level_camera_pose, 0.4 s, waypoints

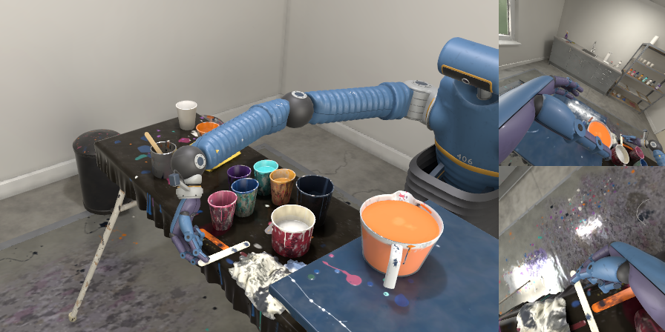R -83 794 861, 57 43 -71, -64 76 -5, 0, tips 17 40 143, 15 54 142, 6 35 75, -9 34 58. L 596 296 761, -90 40 20, 20 -5 98, 116, tips 15 27 139, 23 -111 142, 6 -111 142, -11 -111 137. Camera 809, 2 53 85, 100 -3 0
R479699465557543429436576495000t500500500i500500500m500500500r500500500 L649574440410540520520495598116t500500500i500500500m500500500r500500500

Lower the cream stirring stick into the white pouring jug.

R481692466557543429436576495000t499507499i501492497m500500496r500501499
